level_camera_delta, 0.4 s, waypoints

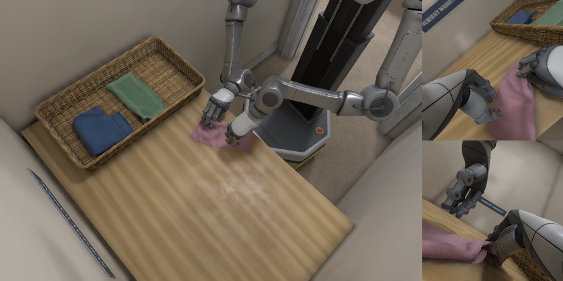R 55 1057 618, -46 61 -65, -42 -79 -45, 0, tips 17 41 136, 26 54 136, 8 54 137, -11 52 132. L 153 1028 555, 7 99 8, 80 -10 59, 21, tips 15 -32 135, 25 -70 136, 7 -70 135, -11 -70 131. Base. Camera 1089, 5 89 46, 100 -6 0

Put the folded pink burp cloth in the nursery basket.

R500500500t503522492i496488496m499492496r500500500 L542508522500469499501t500500500i500501500m500500500r500500500 B500500500
